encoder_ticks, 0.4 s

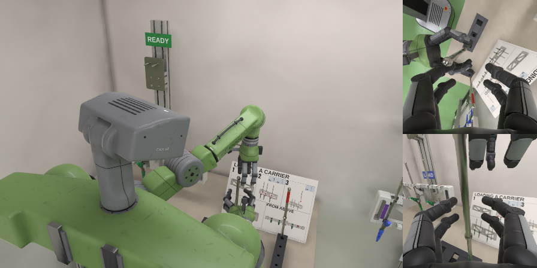R joints -2 -26 39 102 56 -38 58, 604 -86 322, 91 42 1, 42 -91 1, 44, tips 18 -30 147, 18 30 147, -18 30 146, -18 -30 146. L joints -29 81 17 16 65 -154 -61, 622 -107 408, -1 0 -100, 91 42 -1, 56, tips 19 36 146, 18 -36 146, -18 -36 147, -18 36 147. Torso joints 806. Base. Camera -279 -293 1056, 82 34 -46, 40 -92 2
2029,1754,2492,3203,2686,1619,2708,44,18,-30,147,18,30,147,-18,30,146,-18,-30,146,1715,2971,2243,2234,2788,301,1355,56,19,36,146,18,-36,146,-18,-36,147,-18,36,147,806,0,0,2048

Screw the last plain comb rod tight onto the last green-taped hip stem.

2064,1778,2467,3206,2803,1556,2642,35,18,-25,145,18,22,145,-18,23,145,-18,-23,145,1715,2973,2241,2235,2788,302,1354,56,19,36,146,18,-36,147,-18,-36,147,-18,36,147,806,0,0,2048
